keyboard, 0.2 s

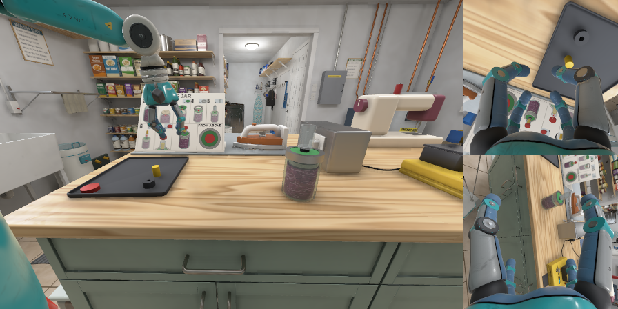R 387 -68 -32, -53 54 65, 68 -19 71, 126, tips 0 -73 123, 72 0 123, 0 72 123, -72 0 123. L -178 81 446, 6 98 20, -40 21 -89, 46, tips 0 29 123, 29 0 123, 0 -30 123, -29 0 123. Base. Head 40 19. Camera 244, 0 33 94, 100 0 0

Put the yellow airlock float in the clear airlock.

L> a39 f20 w9 k5 j1
